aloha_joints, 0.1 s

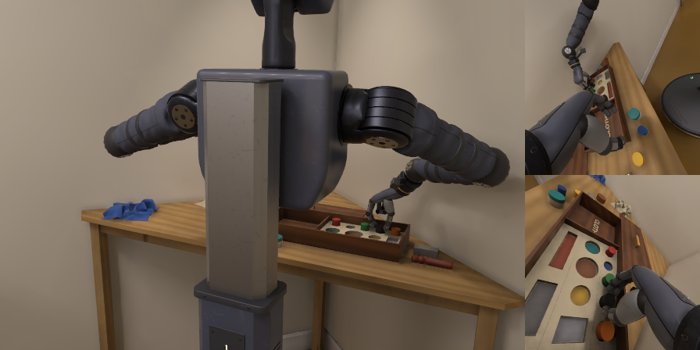R joints 62 39 -81 78 96 -47 -44, 571 -133 52, 0 0 -100, 31 95 0, 27, tips 15 25 125, 24 68 126, 6 67 126, -10 40 65, -21 39 58. L joints 22 67 -25 129 93 -71 -35, 367 215 193, 0 0 -100, -18 98 0, 46, tips 15 -16 124, 23 -77 126, 6 -77 125, -10 -40 66, -21 -39 60. Torso joints 749. Base. Camera -849 -402 550, 87 42 -24, 44 -90 1
[0.387, 1.176, -0.441, 2.244, 1.627, -1.239, -0.615, 0.48, 0.015, -0.016, 0.124, 0.023, -0.077, 0.126, 0.006, -0.077, 0.125, -0.010, -0.040, 0.066, -0.021, -0.039, 0.060, 1.077, 0.674, -1.412, 1.361, 1.671, -0.823, -0.775, 0.28, 0.015, 0.025, 0.125, 0.024, 0.068, 0.126, 0.006, 0.067, 0.126, -0.010, 0.040, 0.065, -0.021, 0.039, 0.058, 0.749, 0.000, 0.000, 0.000]

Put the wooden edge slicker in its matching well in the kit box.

[0.387, 1.176, -0.441, 2.245, 1.628, -1.238, -0.615, 0.48, 0.015, -0.016, 0.124, 0.023, -0.077, 0.125, 0.006, -0.077, 0.125, -0.010, -0.040, 0.066, -0.021, -0.039, 0.060, 1.089, 0.683, -1.409, 1.380, 1.669, -0.834, -0.759, 0.28, 0.015, 0.025, 0.125, 0.024, 0.068, 0.126, 0.006, 0.067, 0.126, -0.010, 0.041, 0.064, -0.022, 0.040, 0.058, 0.749, 0.000, 0.000, 0.000]
